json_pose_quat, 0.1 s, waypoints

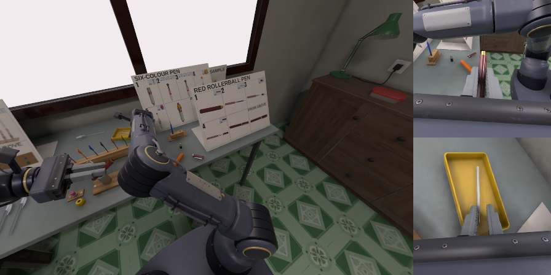R 700 37 25, 63 28 -73, 72 -56 41, 15. L 381 126 178, -6 -96 -26, -100 7 0, 12. Base. Camera 44 -38 527, 62 -34 -71, -48 -88 0
{"right": {"position": [0.700, 0.037, 0.025], "rotation": [0.040, 0.802, 0.470, 0.368], "gripper": 0.015}, "left": {"position": [0.381, 0.126, 0.178], "rotation": [0.444, 0.542, -0.580, 0.416], "gripper": 0.012}, "base": [0.000, 0.000, 0.000]}

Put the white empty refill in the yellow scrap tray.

{"right": {"position": [0.700, 0.037, 0.033], "rotation": [0.039, 0.803, 0.467, 0.369]}, "left": {"rotation": [0.442, 0.543, -0.583, 0.412], "gripper": 0.000}, "base": [0.000, 0.000, 0.001]}
